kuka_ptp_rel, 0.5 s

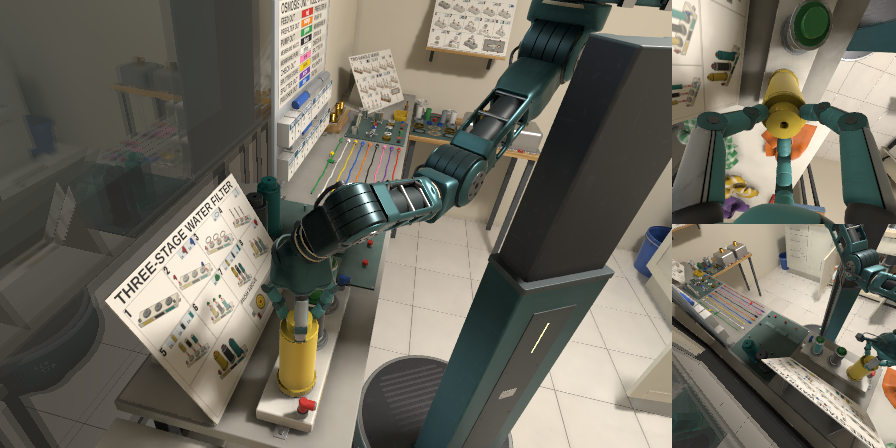R joints -118 53 51 -37 -90 -113, -135 541 197, -1 -1 -100, -69 -72 1, 43, tips 0 -30 152, 26 15 152, -25 15 151. Torso joints 789. Base. Camera -564 665 697, 77 -30 -56, -31 -95 9

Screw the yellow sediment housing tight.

PTP_REL {A1 4.43, A2 -8.04, A3 16.48, A4 25.82, A5 12.66, A6 -48.12}
GRIP(35.9)
SET_thumb({thumb_x 0.0, thumb_y 3.5, thumb_z 0.9})
SET_index({index_x -4.9, index_y -1.9, index_z 1.3})
SET_middle({middle_x 2.7, middle_y -1.7, middle_z 0.8})
